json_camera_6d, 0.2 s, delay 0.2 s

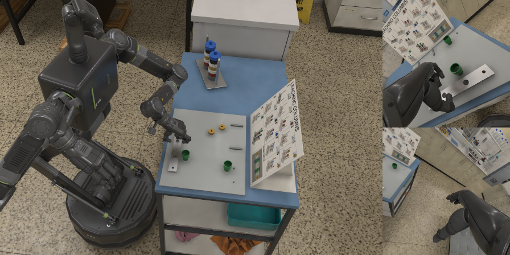R -268 127 1009, -4 65 76, 95 27 -18, 96, tips 15 -12 123, 21 106 124, 4 106 125, -13 107 122, -28 104 102. L -64 68 1553, -3 65 76, -99 -10 5, 29, tips 16 -17 107, 16 -78 107, 6 -44 74, -10 -40 66, -21 -39 60. Base. Camera 1283, 3 -65 -76
{"right": {"position": [-0.268, 0.127, 1.009], "rotation": [0.322, -0.709, 0.627, 0.946, 0.267, -0.184], "gripper": 0.096, "thumb": [0.015, -0.012, 0.123], "index": [0.021, 0.106, 0.124], "middle": [0.004, 0.106, 0.125], "ring": [-0.013, 0.107, 0.122], "little": [-0.028, 0.104, 0.102]}, "left": {"position": [-0.064, 0.068, 1.553], "rotation": [-0.107, 0.754, -0.648, -0.994, -0.102, 0.046], "gripper": 0.029, "thumb": [0.016, -0.017, 0.107], "index": [0.016, -0.078, 0.107], "middle": [0.006, -0.044, 0.074], "ring": [-0.010, -0.040, 0.066], "little": [-0.021, -0.039, 0.060]}, "base": [0.000, 0.000, 0.000]}

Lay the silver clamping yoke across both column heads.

{"right": {"position": [-0.268, 0.127, 1.009], "rotation": [0.322, -0.709, 0.628, 0.946, 0.267, -0.184], "gripper": 0.096, "thumb": [0.015, -0.012, 0.123], "index": [0.021, 0.106, 0.124], "middle": [0.004, 0.106, 0.125], "ring": [-0.013, 0.107, 0.122], "little": [-0.028, 0.104, 0.102]}, "left": {"position": [-0.066, 0.074, 1.556], "rotation": [-0.109, 0.752, -0.650, -0.994, -0.104, 0.046], "gripper": 0.029, "thumb": [0.016, -0.017, 0.107], "index": [0.016, -0.078, 0.107], "middle": [0.006, -0.044, 0.074], "ring": [-0.010, -0.040, 0.066], "little": [-0.021, -0.039, 0.060]}, "base": [0.000, 0.000, 0.000]}
